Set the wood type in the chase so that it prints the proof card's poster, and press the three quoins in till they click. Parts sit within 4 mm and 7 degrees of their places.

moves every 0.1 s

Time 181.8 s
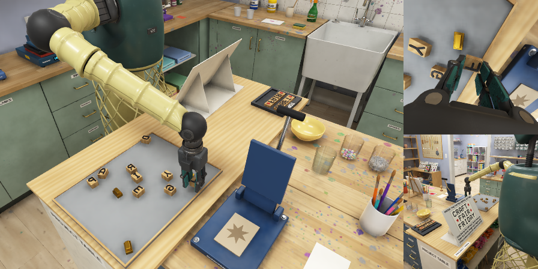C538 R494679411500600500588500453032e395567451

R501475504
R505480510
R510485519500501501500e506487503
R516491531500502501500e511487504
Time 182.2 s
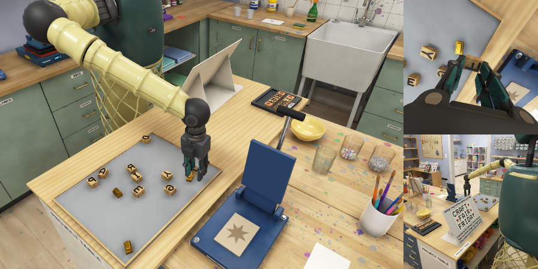C538 R497671417500600499588500452032e394561452

R522497543500502500500e515490504
R527499551500502500500e520490505
R529499555501503500500e525491506
R530500557501503500500e528490508
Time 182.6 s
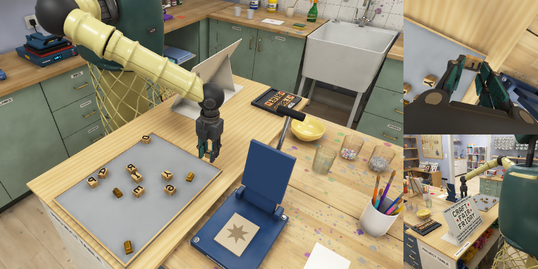C538 R510670439500600500586500449032e403557454

R530500557500503500500
R530499557500503500500
R530499557501502500500
R529499557501502500500
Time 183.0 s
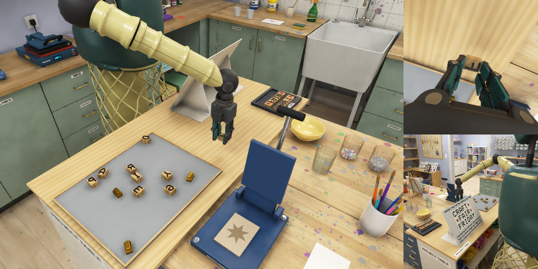C538 R521671461499600500584500446032e417553458

R529499556500503499500
R530500557500503499500
R530500557501503500500
R530500557501502500500
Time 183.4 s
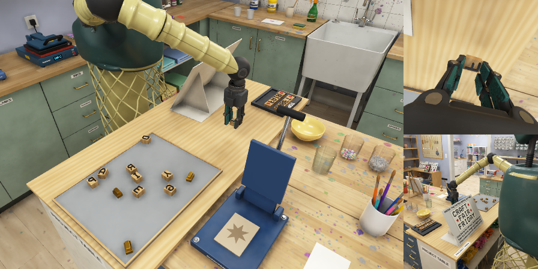C538 R537670489500600500581500442032e434550466

R530500556500502500500
R529500557500503500500
R529499557500503499500
R529500556500502499500e539497529
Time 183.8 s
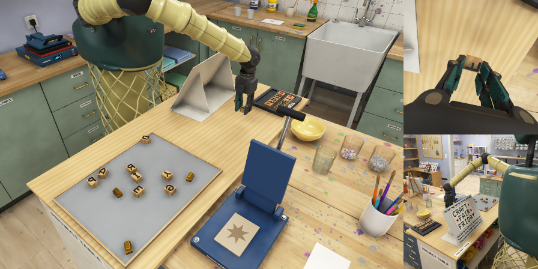C538 R550671514500600500579500438032e452549476

R530500556500502500500
R532501556500503500500
R531503554
R528507546500501499500
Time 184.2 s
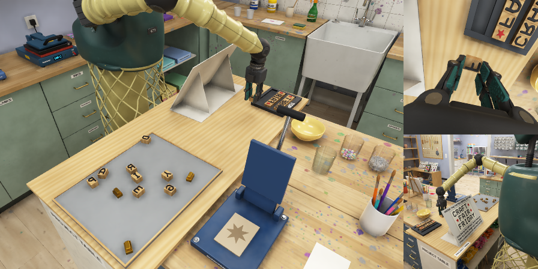C538 R564672538499600499577500436032e470551491

R524510539501501499500
R519511529501501499500
R514509520
R509508513
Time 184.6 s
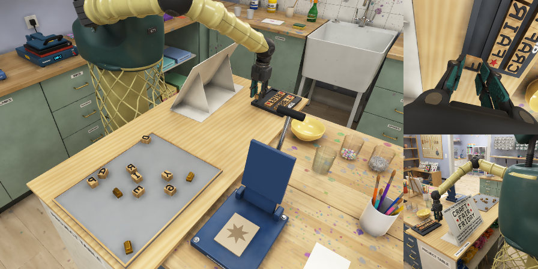C538 R572676550500600500576501435032e480556500

R505508508
R503509503
R501510501
R500507500
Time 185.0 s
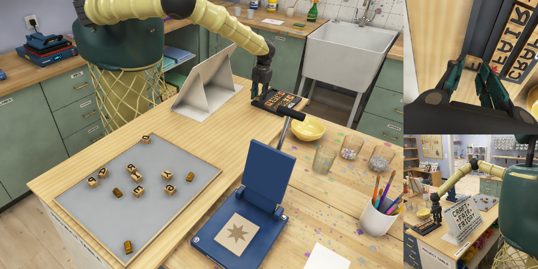C538 R573680551500600500576500435032e482559502

R500503500
hold
hold
R500500500
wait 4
R499500500
hold
hold
R500500500
hold
hold
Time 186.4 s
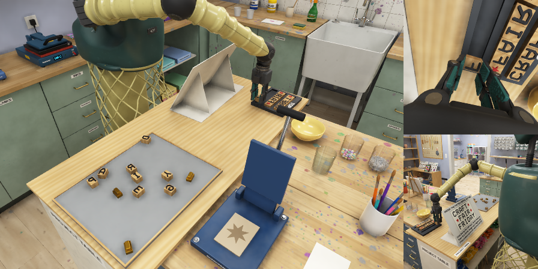C538 R573681551500600500576500435032e483560502

R501501500496500496500e502487508
R501502499493501492500
R500502501493501492500
R499503502496500495500
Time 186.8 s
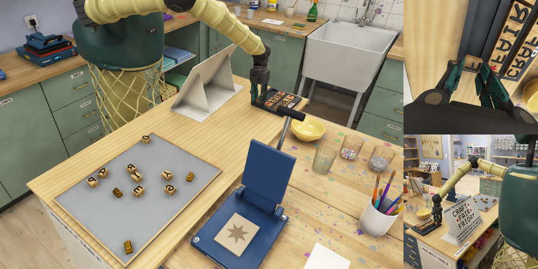C538 R573682551509599493575489435032e484554506

R498503501
R498502501500500501500
R499502501503500504500
R501503500506500507500
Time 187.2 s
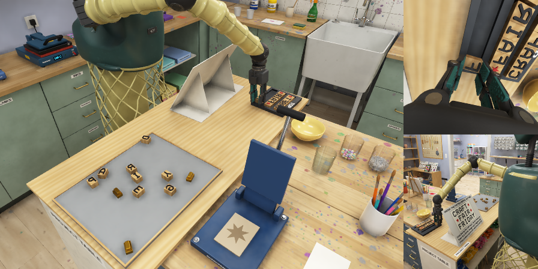C538 R572683551508599493575490435032e484555506

R501504498506500507500
R500504497505500505500
hold
R500501499
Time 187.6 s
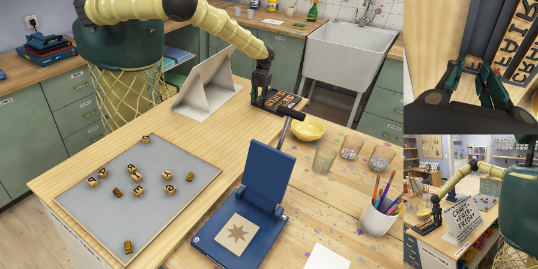C538 R573684551500600500576500435032e483561502

R500502500
R500503500
hold
hold
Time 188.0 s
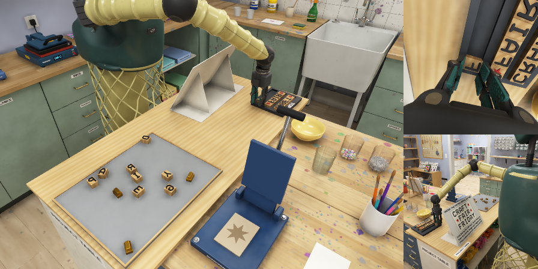C538 R573685551500600500576500435032e484562502

R500501499499500500514
R500501499499500500505
R500500500
R500497500500500500500
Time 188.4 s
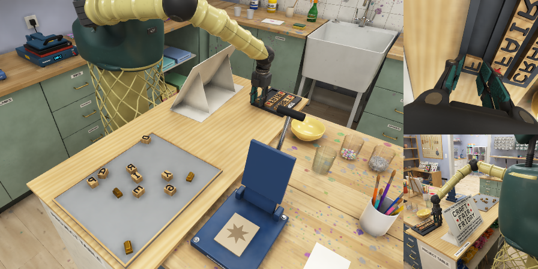C538 R573685550500600500576500435037e484561503

R500489500
R500481500
R499476500
R497477499500499500500
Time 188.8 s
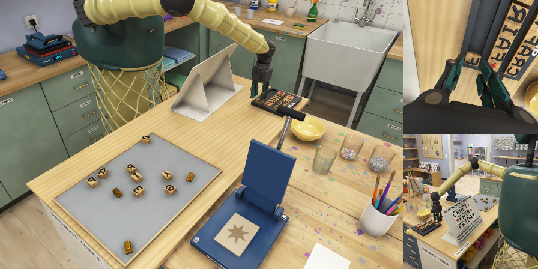C538 R573678550500600500576500435038e482557502

R490482492500497500500
R482489484500494501500
R470495474500490501500
R460498465500487500500e466487468
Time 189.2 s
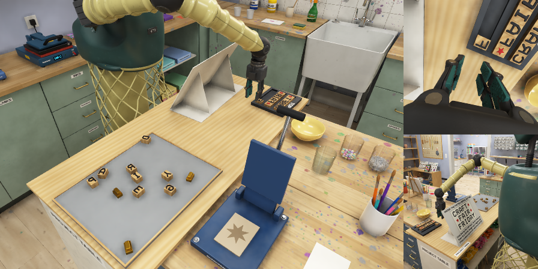C538 R565672543500600499582500442038e474552494

R452499458501485500500e458487463
R448500456501484501500e453492460
R447500455500483501500
R447500454500483501500
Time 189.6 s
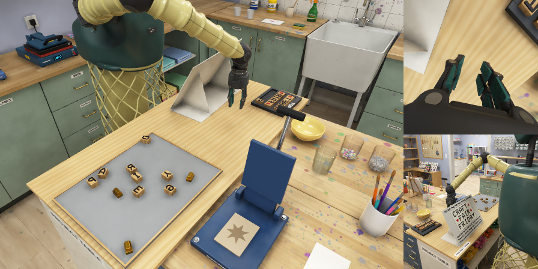C538 R539672522501600500594499467038e454547478

R448500455500483501500
R447500455500483501500
R447500454500483501500
R447500454500483501500
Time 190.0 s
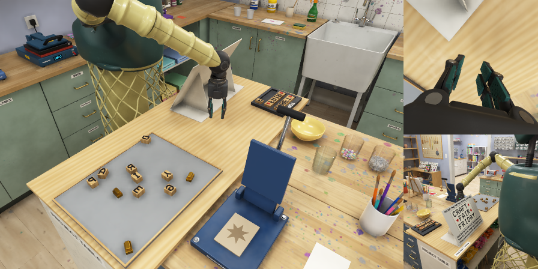C538 R516672502501600500600499492037e428546464

R448500455500484501500
R448500454500484501500
R448500454500483501500
R447500454499483501500
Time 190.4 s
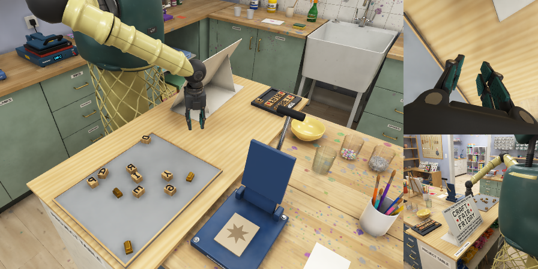C538 R492672482501600500598499518038e399548456

R447500454499483501500
R448499454500483501500
R448500454500483501500
R447500454500483501500
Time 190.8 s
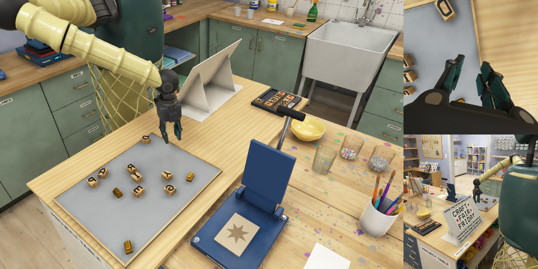C538 R469672462500600500590499543037e369552454

R447500454499483501500
R448500455499483501500
R453501460499485501500
R459502465500487501500
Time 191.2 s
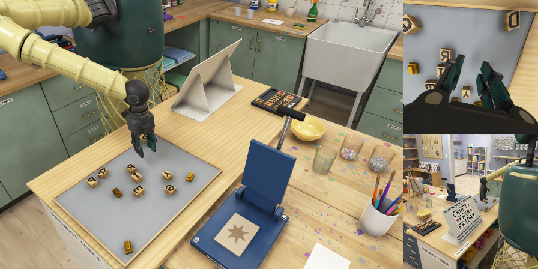C538 R447672444501600500577499563038e342559457

R468505472500490501500e466517508
R475509480499493501500
R483509487499495501500
R490507493499497501500
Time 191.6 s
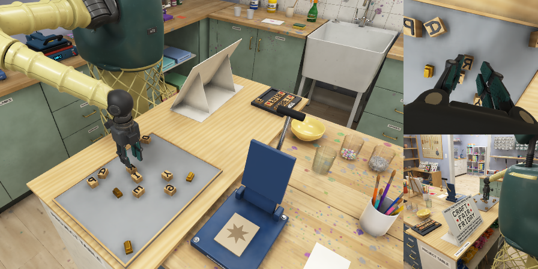C538 R437676436500600500570500571038e331566460

R496505497
R498504499
R499502500500500500500
R500501501
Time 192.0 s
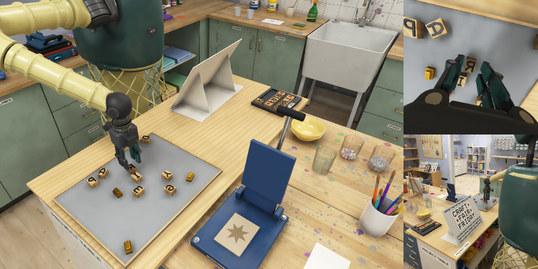C538 R436678435500600500570500571038e331567460

hold
hold
hold
hold
R501505499500498500500
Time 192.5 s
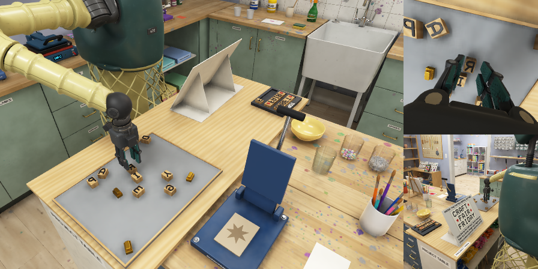C538 R436678436500600500570500572038e331567460

R502510498
R501512498500499500500
R500512500
R500509501
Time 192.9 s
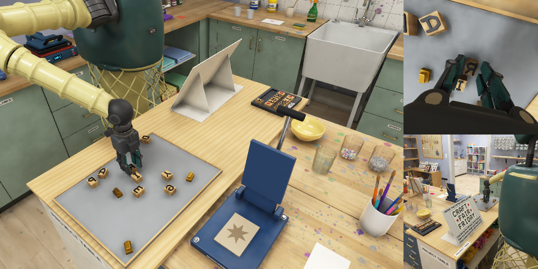C538 R436684435500600500568500573038e334567459

R500506501
hold
hold
R501499500500500500478
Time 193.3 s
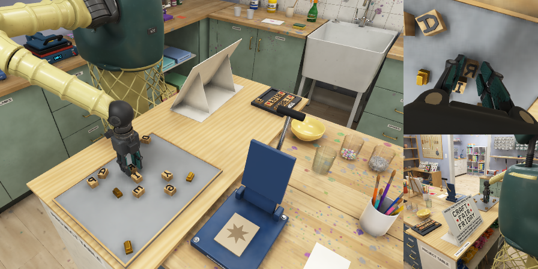C538 R436685435500600500568500573038e334567459

hold
hold
hold
hold
hold
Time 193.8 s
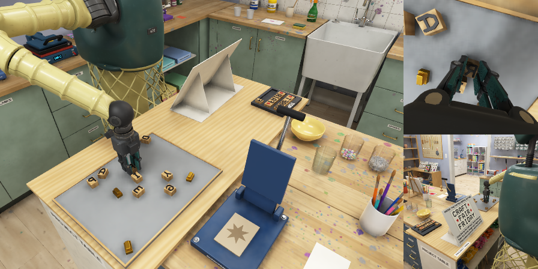C538 R436685435500600500568500573025e335567459

R500489501
R500478501
R501474502
R503475504500501500500
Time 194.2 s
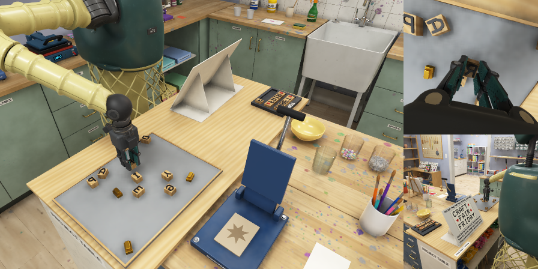C538 R436677435500600500568500573025e331566460

R510479509500506500500
R518484516500511501500
R530491527500518501500
R540497536500524500500
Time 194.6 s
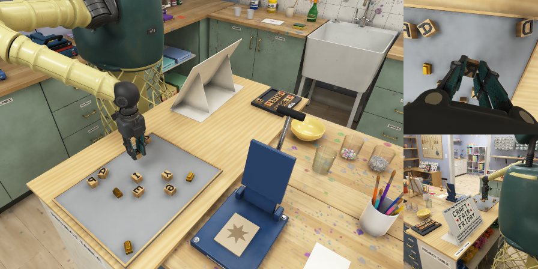C538 R444670442500600500580500560025e337561459

R546499543500528500500e549483489
R550499547500531499500
R551500548500532499500
R552500547500532499500
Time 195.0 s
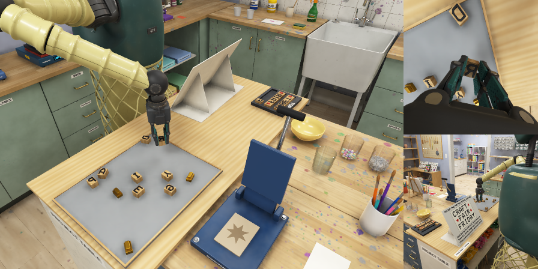C538 R466670461499600499598501519025e362552454

R552500547500532499500
R552499547500532499500
R552499548501533499500
R552499547501533499500
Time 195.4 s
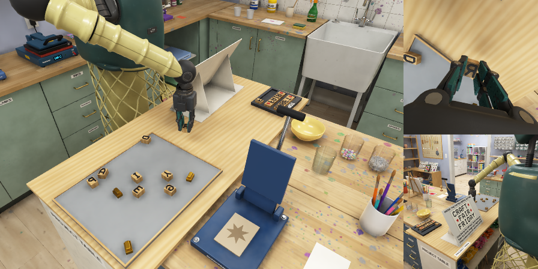C538 R489670481499600499595500470025e392546455

R552500547500532499500
R552500547500532499500
R552500547500532499500
R553499546500532499500
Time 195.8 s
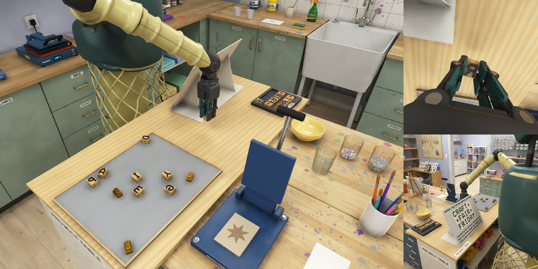C538 R511671502499600499570500428025e422542463

R553499547500532499500
R552500547500532499500
R552499547500533499500
R553499547500533499500
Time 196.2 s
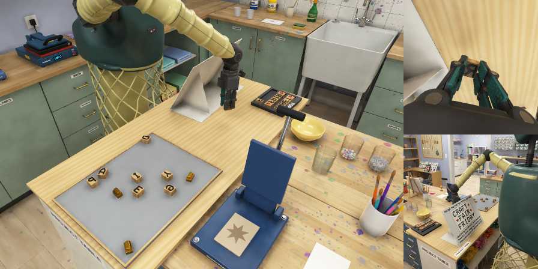C538 R534670522499600500527500404025e449542477

R553500547500532499500
R552500547500532499500
R553499547500532499500
R552499546499532499500
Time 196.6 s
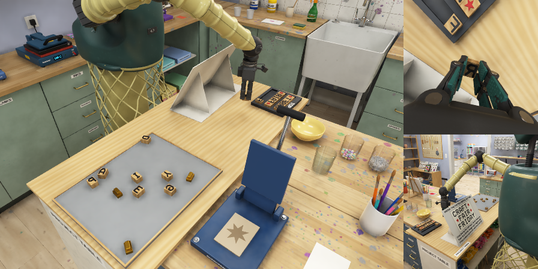C538 R558670543499600500478500402025e472544495

R547501541499529499500
R542503535500525498500
R534506526500519498500
R526510517500514499500
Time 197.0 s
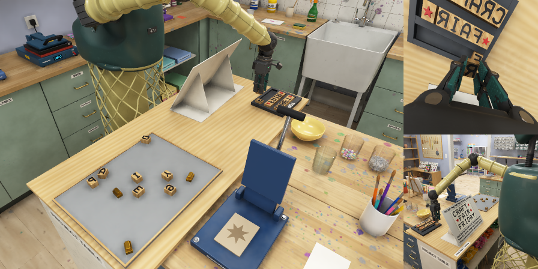C538 R576672558499600500444499417025e487548512

R518511510500510499500
R511509506500506499500
R505506503500503499500
R503504500
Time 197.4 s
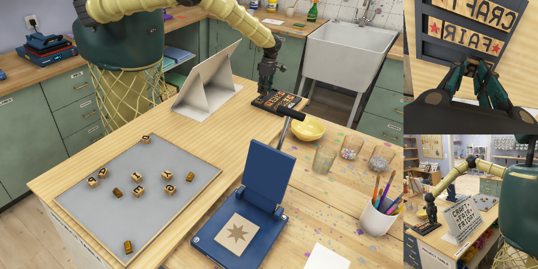C538 R581676562500600500435500424025e491553517

R501503499
hold
R500501500
R500501500
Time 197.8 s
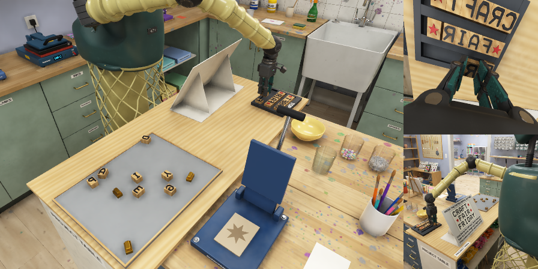C538 R582677562500600500435500424025e491554517

R500501500
R500501500
hold
hold
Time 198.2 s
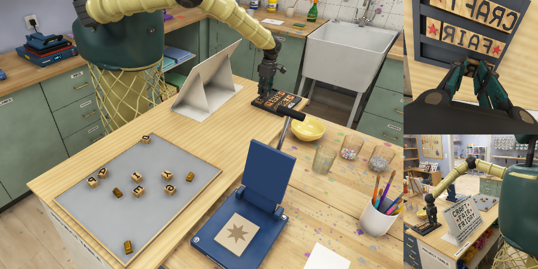C538 R582678561500600500435500424025e491554517

hold
R500505500499500499500
R500509500497500497500
R499508501496500495500
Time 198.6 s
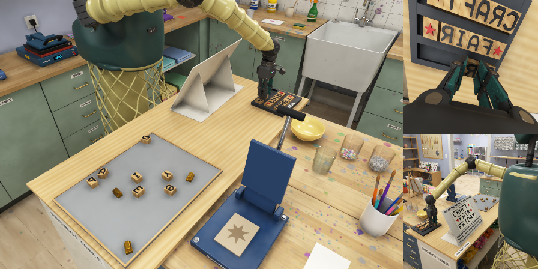C538 R582681561503600497435500424025e492554518

R499504501496500495500e502487512
R499502501495500494500
R499502501494500494500
R499502501496500496500
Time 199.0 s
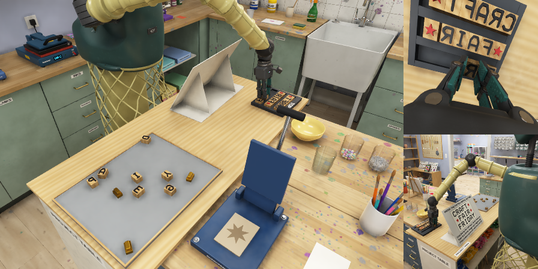C538 R581682562511599491435500424025e493548525

R499502501
R498501501
R497501502501500501500
R499501501503500503500
